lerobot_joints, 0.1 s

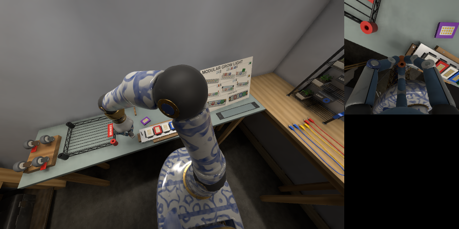R joints -43 19 10 110 -4 51 137, 324 328 101, 0 1 -100, 14 -99 -1, 13, tips 0 -14 146, 12 7 146, -13 7 146. Torso joints 519. Base. Camera 12 140 673, 57 -9 -81, -15 -99 0
{"j1.pos": -42.9, "j2.pos": 19.0, "j3.pos": 9.8, "j4.pos": 109.8, "j5.pos": -4.0, "j6.pos": 51.1, "j7.pos": 136.6, "grip.pos": 9, "thumb_x.pos": 0.0, "thumb_y.pos": -13.8, "thumb_z.pos": 145.9, "index_x.pos": 12.5, "index_y.pos": 7.3, "index_z.pos": 146.2, "middle_x.pos": -12.7, "middle_y.pos": 7.4, "middle_z.pos": 145.7, "t1.pos": 518.5, "forward.pos": 0.0, "left.pos": 0.0, "turn_left.pos": 0.0}

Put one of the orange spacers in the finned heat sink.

{"j1.pos": -38.6, "j2.pos": 15.5, "j3.pos": 8.9, "j4.pos": 113.2, "j5.pos": -3.2, "j6.pos": 51.5, "j7.pos": 129.4, "grip.pos": 0, "thumb_x.pos": 0.0, "thumb_y.pos": -6.5, "thumb_z.pos": 142.6, "index_x.pos": 2.6, "index_y.pos": 1.9, "index_z.pos": 140.8, "middle_x.pos": -3.9, "middle_y.pos": 2.3, "middle_z.pos": 140.9, "t1.pos": 518.5, "forward.pos": 0.2, "left.pos": 0.0, "turn_left.pos": 0.0}
